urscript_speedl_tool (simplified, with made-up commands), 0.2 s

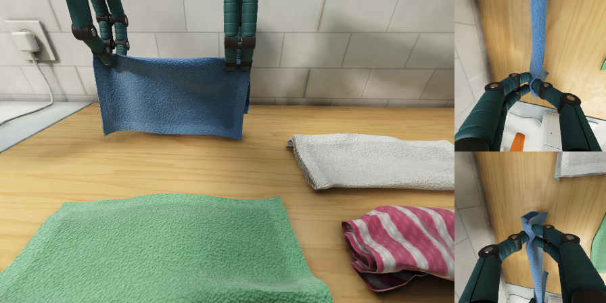R 17 47 343, 0 98 20, 0 20 -98, 2, tips 0 -10 144, 12 9 145, -12 10 145. L -183 35 338, -8 98 20, -1 20 -98, 0, tips 0 11 146, 12 -6 147, -12 -6 148. Base. Head 0 33. Camera 1062, 0 54 84, 100 0 0

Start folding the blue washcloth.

right: speedl(in_tool([-0.001, 0.048, 0.010, 0.08, -0.04, 0.00]), a=5)
right: rq_move(255)
right: set_thumb([0.000, 0.000, 0.000])
right: set_index([0.000, 0.000, 0.000])
right: set_middle([0.000, 0.000, 0.000])
left: speedl(in_tool([0.003, 0.050, 0.015, 0.06, 0.00, 0.00]), a=5)
left: rq_move(255)
left: set_thumb([0.000, 0.000, 0.000])
left: set_index([0.000, 0.000, 0.000])
left: set_middle([0.000, 0.000, 0.000])
set_base([0.000, 0.000, 0.00])
set_head([0.00, 0.00])
